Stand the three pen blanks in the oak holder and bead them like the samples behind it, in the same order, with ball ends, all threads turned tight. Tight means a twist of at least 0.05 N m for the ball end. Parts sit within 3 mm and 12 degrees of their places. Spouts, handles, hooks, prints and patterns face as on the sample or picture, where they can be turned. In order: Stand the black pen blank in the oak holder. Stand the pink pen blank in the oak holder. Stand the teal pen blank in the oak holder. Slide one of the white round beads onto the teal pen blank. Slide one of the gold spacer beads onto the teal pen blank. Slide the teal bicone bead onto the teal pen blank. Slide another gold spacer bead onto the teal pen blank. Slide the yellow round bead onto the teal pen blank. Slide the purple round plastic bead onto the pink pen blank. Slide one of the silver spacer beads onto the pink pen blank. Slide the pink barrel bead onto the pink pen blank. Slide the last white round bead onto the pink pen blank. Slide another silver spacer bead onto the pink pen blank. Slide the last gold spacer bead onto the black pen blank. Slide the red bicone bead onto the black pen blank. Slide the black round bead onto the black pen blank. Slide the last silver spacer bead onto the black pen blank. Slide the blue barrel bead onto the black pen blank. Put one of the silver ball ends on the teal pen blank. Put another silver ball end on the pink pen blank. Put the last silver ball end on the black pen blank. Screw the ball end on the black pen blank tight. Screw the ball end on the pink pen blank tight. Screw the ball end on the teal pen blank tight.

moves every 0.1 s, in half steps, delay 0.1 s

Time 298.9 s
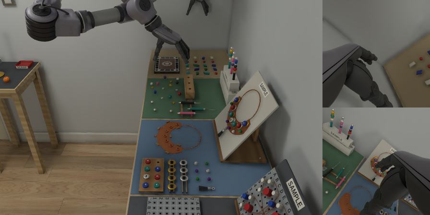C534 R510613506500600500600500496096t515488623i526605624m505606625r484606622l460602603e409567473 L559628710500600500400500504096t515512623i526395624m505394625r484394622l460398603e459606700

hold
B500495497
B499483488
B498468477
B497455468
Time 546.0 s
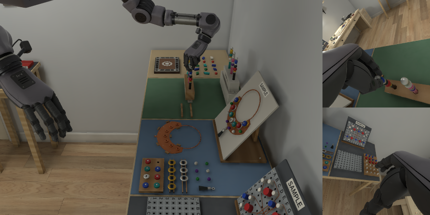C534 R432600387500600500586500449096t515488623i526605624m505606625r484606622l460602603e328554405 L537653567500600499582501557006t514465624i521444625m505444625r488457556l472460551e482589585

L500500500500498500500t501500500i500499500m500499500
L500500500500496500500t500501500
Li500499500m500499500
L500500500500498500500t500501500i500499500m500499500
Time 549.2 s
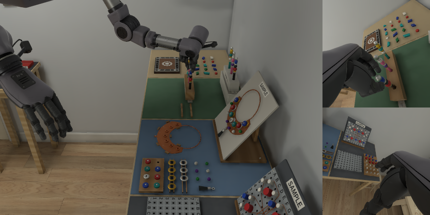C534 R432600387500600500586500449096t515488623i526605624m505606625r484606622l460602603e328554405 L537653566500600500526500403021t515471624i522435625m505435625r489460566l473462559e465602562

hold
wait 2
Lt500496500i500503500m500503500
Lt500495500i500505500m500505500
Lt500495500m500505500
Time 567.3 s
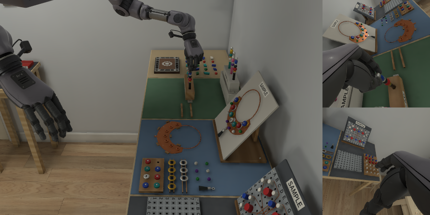C534 R432600387500600500586500449096t515488623i526605624m505606625r484606622l460602603e328554405 L536654567500600500472500596001t514461624i522440626m505450623r488457556l472460551e457590618

L500500500500534500500
L502500501500534500500
L500498503500534500500
L500498500500532500500
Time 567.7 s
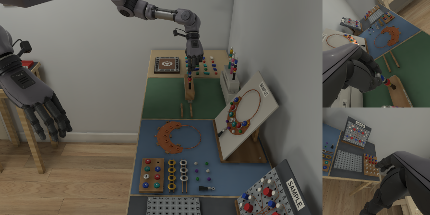C534 R432600387500600500586500449096t515488623i526605624m505606625r484606622l460602603e328554405 L536654567500600500498500600001t514461624i522440626m505450623r488457556l472460551e463590614

L500500500502526501500
L500500500502514501500
Li499517493m500500501
hold
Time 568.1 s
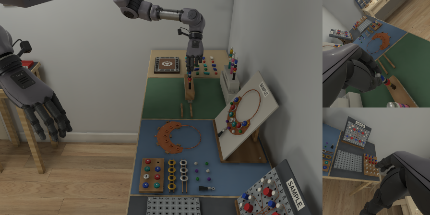C534 R432600387500600500586500449096t515488623i526605624m505606625r484606622l460602603e328554405 L536654567500600500517500599001t514460623i522440626m505450623r488457556l472460551e467591609

hold
L503500500t502487496i499513496
L503500500500498500500t501495499i500504499
L503500500500496500500t500500499i500499500
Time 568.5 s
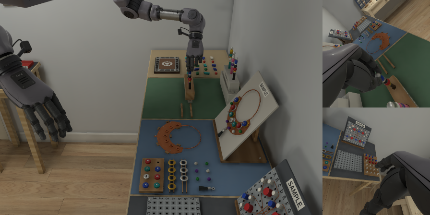C534 R432600387500600500586500449096t515488623i526605624m505606625r484606622l460602603e328554405 L536654567500600500517500599001t514461624i522440626m505450624r488457556l472460551e467591609

Lt500501500m500499500
L500500500500498500500m500498500
L500500500500494500500t500501500i500500499
L500500500500476500500t500502500i500498500m500496500
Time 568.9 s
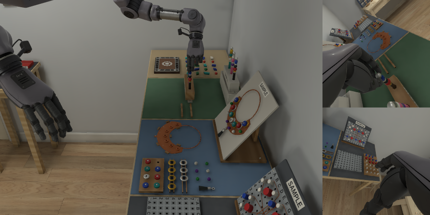C534 R432600387500600500586500449096t515488623i526605624m505606625r484606622l460602603e328554405 L537654567500600500515500599004t514463624i522438626m505449624r488457556l472460551e467591609

L500500500500456500500t500507499i501494499m500489500r500501503l500501502
L497500500500436500500t501508500m500487501r500501505l500501504
L498500499500422500500i500498500m500491501r500501505l500501504
L498502499500416500500t501503501i500501500m500496501r500501505l500501505
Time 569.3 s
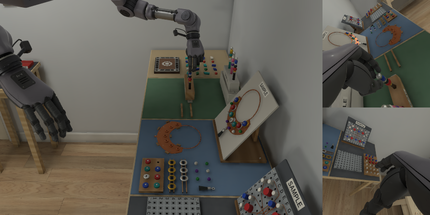C534 R432600387500600500586500449096t515488623i526605624m505606625r484606622l460602603e328554405 L537654567499600500484500599017t514468624i522433625m505439624r488458558l472461553e461590615

L498500499498418499500i500503500r500501505l500501504
L498500499500428497500r500501504l500501504
L500500497501440498500r500501503
L500500497501464498500
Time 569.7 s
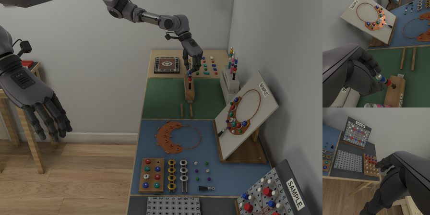C534 R432600387500600500586500449096t515488623i526605624m505606625r484606622l460602603e328554405 L536654567499600500432500573021t515471624i522435625m505435625r489459565l473462558e448594618

hold
hold
hold
L496502499t500498500i500501500m500502500
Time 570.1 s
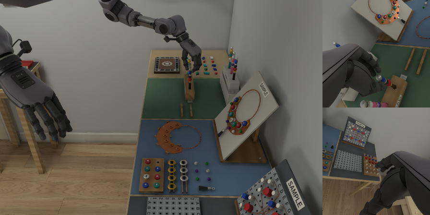C534 R432600387500600500586500449096t515488623i526605624m505606625r484606622l460602603e328554405 L536654566500600500421500561021t515471625i522435625m505435625r489460566l473462560e445596616

Lt500495500i500505500m500505500
L496500499t500495500
Lt500495500i500505500m500505500
Lt500495500i500505500m500505500
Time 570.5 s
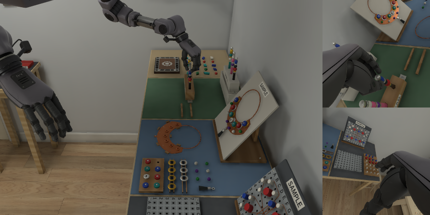C534 R432600387500600500586500449096t515488623i526605624m505606625r484606622l460602603e328554405 L536654566500600500421500561013t515468625i522439625m505439625r489460566l473462560e444596616

Lt500495500i500505500m500505500
Lt500500499i499505500m500501500
L500500500500502500500t501493498i500503499m500503499r500500499l500500499
L502502501500510500500t501486495i500505498m500505497r500500497l500500497
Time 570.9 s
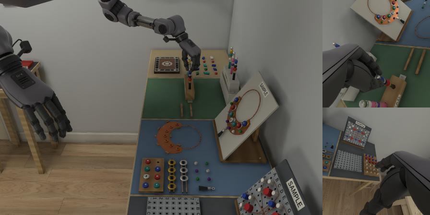C534 R432600387500600500586500449096t515488623i526605624m505606625r484606622l460602603e328554405 L536654566500600500421500561008t515466625i521443626m505443626r489460566l473462560e444596616

L502500501500520500500t502480493i500507497m500508496
L502500501500528500500t502482494r500500497
L503500500499532502500i499509496m500508496r500500497l500500498
L503498500499534502500l500500498
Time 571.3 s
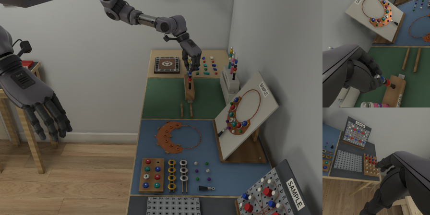C534 R432600387500600500586500449096t515488623i526605624m505606625r484606622l460602603e328554405 L536654566500600500428500569005t515463624i521443626m505443625r489460563l473462557e447595618

L502498501500534500500r500500497l500500498
L500498500500532500500t501484494r500499497l500500498
L502498501500534500500
L500500500500534500500r500499497l500499498
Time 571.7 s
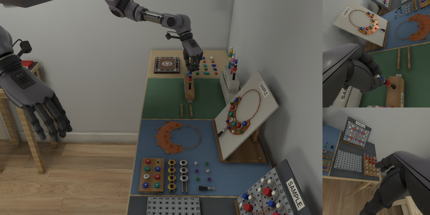C534 R432600387500600500586500449096t515488623i526605624m505606625r484606622l460602603e328554405 L536654566500600500448500585005t516463624i521443625m505444625r489460560l473462555e452592619

L500500500500534500500
L499498502499534502500
L499498502499532502500r500499499l500499498
L500500500500532500500
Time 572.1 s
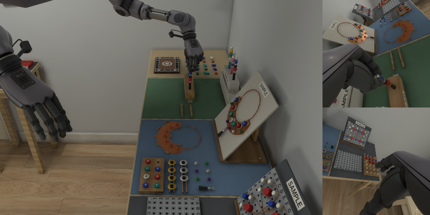C534 R432600387500600500586500449096t515488623i526605624m505606625r484606622l460602603e328554405 L536654567500600500474500597005t516463624i521443625m505444625r488459556l473461552e458590618

L500500500500534500500
L500500500500534500500
L497500500502534501500
L497500500502530501500
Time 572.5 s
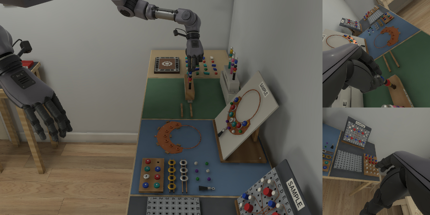C534 R432600387500600500586500449096t515488623i526605624m505606625r484606622l460602603e328554405 L536654567500600500499500600004t517463624i521443625m505444625r488458556l472460551e463590613

L498500499499524502500t498484494r500499500l500499500
L497500500499514502500
L497500500502504501500
hold
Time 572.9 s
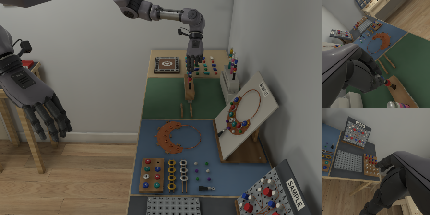C534 R433600387500600500586500449096t515488623i526605624m505606625r484606622l460602603e328554405 L536654567500600499517501599004t518463624i521443625m505444625r488457556l472460551e467591609

Lt497484494m500507497
L497500500500498500500t496486495i499508498m500506498
L497500500500486500500t496489496i500506498m500505498
L499500502502474501500t497491497i500505498m500503498
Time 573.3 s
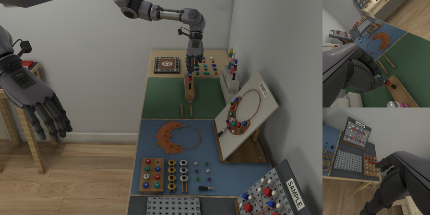C534 R433600387500600500586500449096t515488623i526605624m505606625r484606622l460602603e328554405 L536654567500600499517501599005t516463624i521442625m505444625r488457556l472459551e467591609

L499502502502468501500t498492497i500505498m500503498
L500500500500468500500t499493498i500504499m500503499
L499500502500480500500t500494498m500503499r500501501l500501501
L499500502500492500500t501495499
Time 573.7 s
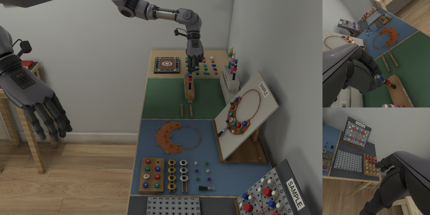C534 R432600387500600500586500449096t515488623i526605624m505606625r484606622l460602603e328554405 L536654567500600500496500600006t513463624i521442625m505443625r488457556l472459551e463590614

L502500501m500503499r500501502l500501502
Lt501495499i500503499
Lm500502499r500501502
Ll500500501
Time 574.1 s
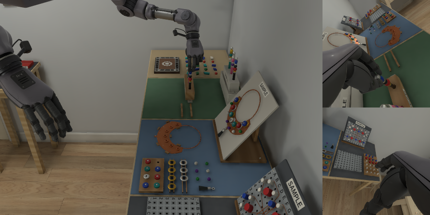C534 R432600387500600500586500449096t515488623i526605624m505606625r484606622l460602603e328554405 L536654567500600500493500600006t514464625i521442625m505444625r488458558l472461553e462590615

Lt500496499m500501499r500500501
Lt500499500i500501500m500501500r500499500
Lt500501500i500499500m500500501r500499499l500500499
Lm500499500
Lt500501500i500499500
Lt500501500i500499500m500499500
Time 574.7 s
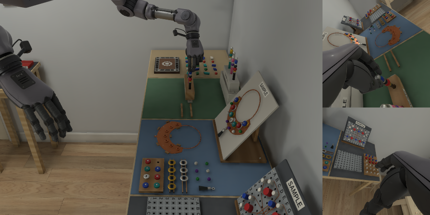C534 R432600387500600500586500449096t515488623i526605624m505606625r484606622l460602603e328554405 L536654567500600500493500600009t514466625i521441626m505443626r488458558l472461553e462590615

Lt500503500i500497500m500497500
Lt500505500i500495500m500493500r500501502l500501502
Lt501504500m500495500r500501505l500501504
Li500498500m500497500r500502506l500501505
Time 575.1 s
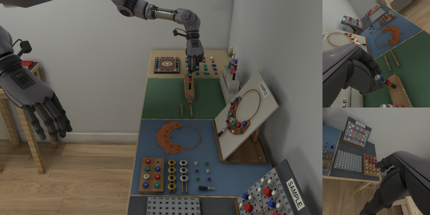C534 R432600387500600500586500449096t515488623i526605624m505606625r484606622l460602603e328554405 L536654567500600500493500600015t514468625i522438626m505439626r488458558l473461553e462590615

Lr500501505l500501504
Lr500501503l500501503
Lr500500502
hold
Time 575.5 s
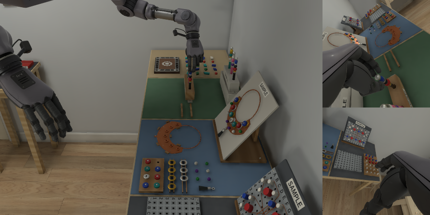C534 R432600387500600500586500449096t515488623i526605624m505606625r484606622l460602603e328554405 L536654567500600500493500600020t515471625i522436626m505436626r489460566l473463559e462590615

Ll500500501
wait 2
L500488500500472500500i500499500m500499500
L500474500500442500500
L496470502500424500500
L497472500500418500500
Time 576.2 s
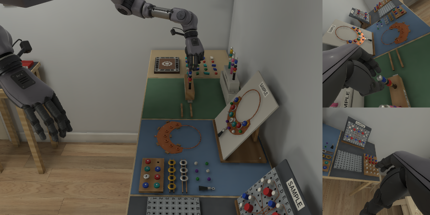C534 R432600387500600500586500449096t515488623i526605624m505606625r484606622l460602603e328554405 L536651567499600500472500596020t515471625i522435626m505436626r489460566l473463560e458589620

L499482504500416500500
L499492510498414499500
L501500517500412500500
L502502523501406498500
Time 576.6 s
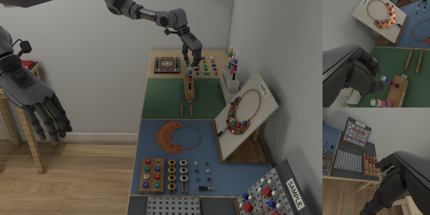C534 R432600387500600500586500449096t515488623i526605624m505606625r484606622l460602603e328554405 L536647569499600500421500561020t515471625i522435626m505435626r489460566l473463560e446591622

L502502525501404498500
L501502530503404500500
L504502532502398501500
L502502528502400501500
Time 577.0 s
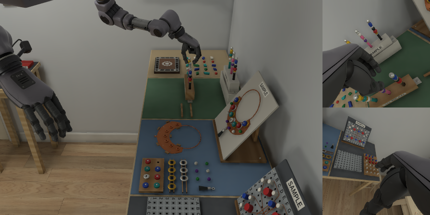C534 R432600387500600500586500449096t515488623i526605624m505606625r484606622l460602603e328554405 L537647574500600499400500495021t515471625i522435626m505435626r489460566l473463560e439601611

L504502527502400501500
L502502523503402503500
L501502517503402503500
L501502508503402503500
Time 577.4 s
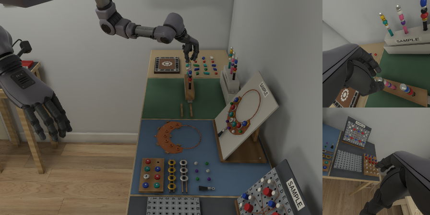C534 R432600387500600500586500449096t515488623i526605624m505606625r484606622l460602603e328554405 L537647580500600499430499428021t515471625i522435626m505435626r489460566l473463560e444606594

L500506503503400503500
L502512501502404501500
L501520498500414503500
L498524499500430503500
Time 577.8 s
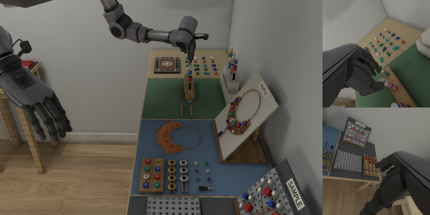C534 R432600387500600500586500449096t515488623i526605624m505606625r484606622l460602603e328554405 L538649582501600499496500400021t515471625i522435626m505435626r489460566l473463560e458605579

L498520499500460503500
L500516500
L500508500
hold
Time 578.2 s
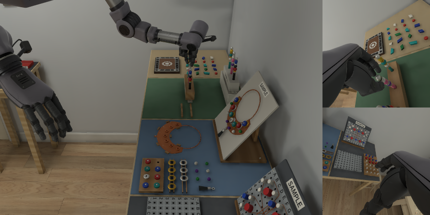C534 R432600387500600500586500449096t515488623i526605624m505606625r484606622l460602603e328554405 L538653582500600500530500405021t515471625i522435626m505435626r489460566l473463560e466602574

hold
Lt500495500i500505500m500504500
Lt500493500i499506500m500506500
Li499506500
Lt500494500i499507500m500506500
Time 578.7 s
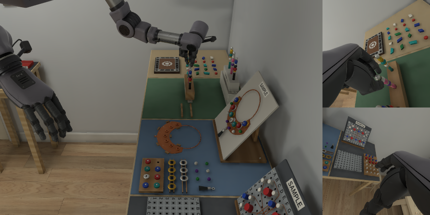C534 R432600387500600500586500449096t515488623i526605624m505606625r484606622l460602603e328554405 L538653582500600500529500404014t515467625i522439626m505438626r489460566l473463560e465602574

Li499507500m500506500
Lt501497499i500503499m500501499
Lt501491497i500504498m500502498r500500499l500500499
Lt502485495i500506497m500504497r500500497l500500497
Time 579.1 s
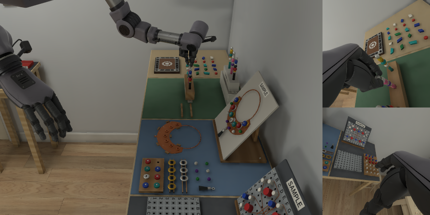C534 R432600387500600500586500449096t515488623i526605624m505606625r484606622l460602603e328554405 L538653582500600500529500404007t514466626i521443627m505443626r489460566l473463560e465602574

Lt502483494i499508497m500507497
Li499509497r500500497
L500500500500516500500r500500497l500500498
L500500500500546500500t501486495l500500498
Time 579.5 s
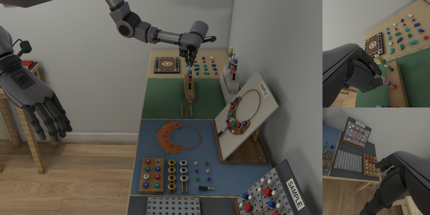C534 R432600387500600500586500449096t515488623i526605624m505606625r484606622l460602603e328554405 L538653582500600500529500404005t515463624i521443626m505442625r489460563l473463557e465602574

L497500500500574500500r500500497l500500498
L497500500500592500500l500500498
L498500499498602499500r500499497l500499498
L497500500500606497500
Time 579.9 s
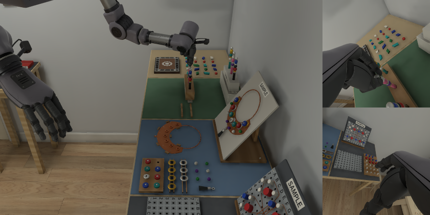C534 R432600387500600500586500449096t515488623i526605624m505606625r484606622l460602603e328554405 L538653582499600500480500402005t515463624i521443626m505442625r489460559l473463554e454606580

L497500500500604497500
L497500500498606499500r500499498l500499498
L499500502497606500500
L499500502497606500500
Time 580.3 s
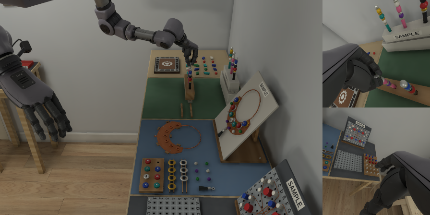C534 R432600387500600500586500449096t515488623i526605624m505606625r484606622l460602603e328554405 L537653581500600500422500438005t515463624i521443626m505442625r488459557l473462553e440605599

L499500502498606499500
L499500502498608499500r500499500l500499499
L499498502497602500500
L500498503496594502500
